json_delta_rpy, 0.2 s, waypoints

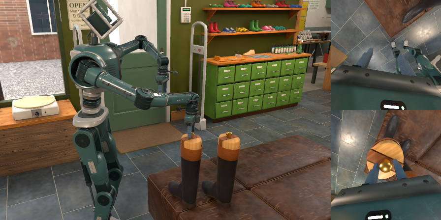R 563 -120 909, 0 1 -100, 34 94 1, 40. L 384 251 1040, -1 0 -100, -34 -94 0, 70. Base. Camera 494 -1537 1557, -5 94 -34, 100 5 0

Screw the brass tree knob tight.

{"right": {"position": {"x": 0.1, "y": 0.3, "z": 0.4}, "rotation": {"roll": -0.1, "pitch": -0.5, "yaw": 26.0}}, "left": {"position": {"x": -0.4, "y": -0.4, "z": -1.0}, "rotation": {"roll": -0.1, "pitch": 0.5, "yaw": -0.8}}}
